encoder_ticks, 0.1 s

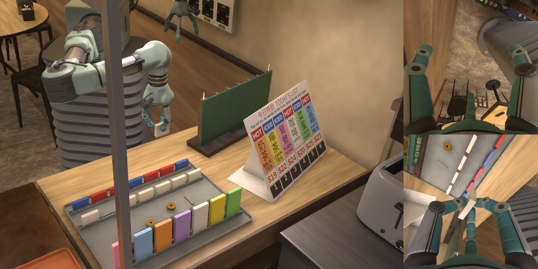R joints 101 89 -91 126 -126 120 43, 325 -442 233, 4 -1 -100, -69 73 -3, 13, tips 0 -17 147, 11 8 145, -11 8 145. L joints -25 130 34 142 -85 75 -45, 299 260 289, 0 0 -100, 0 -100 0, 142, tips 0 82 147, 71 -41 147, -71 -41 147. Torso joints 455. Base. Camera 525 -1626 974, -5 84 -54, 100 9 5
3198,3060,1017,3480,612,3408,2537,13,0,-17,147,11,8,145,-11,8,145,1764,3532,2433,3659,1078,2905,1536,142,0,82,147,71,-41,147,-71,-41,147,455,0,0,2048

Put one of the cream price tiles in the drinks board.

3245,2930,1019,3475,649,3425,2640,0,0,-12,144,9,5,144,-10,4,144,1764,3531,2432,3660,1077,2904,1536,142,0,82,147,71,-41,147,-71,-41,147,456,0,0,2048
